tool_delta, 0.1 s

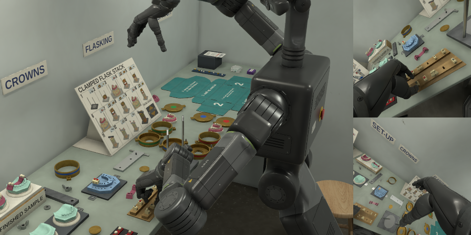R -93 434 1429, 0 100 0, -90 0 45, 96, tips 15 -12 123, 21 106 124, 4 106 125, -13 107 122, -28 104 102. L -81 899 1261, 0 100 0, 89 0 -45, 10, tips 15 -29 124, 15 -65 125, 7 -43 74, -10 -40 66, -21 -39 59. Base. Camera 944, 0 43 90, 100 0 0

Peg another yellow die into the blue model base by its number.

R500500500 L500500515500500500501t500500500i500500500m500500500r500500500l500501500 B500500500
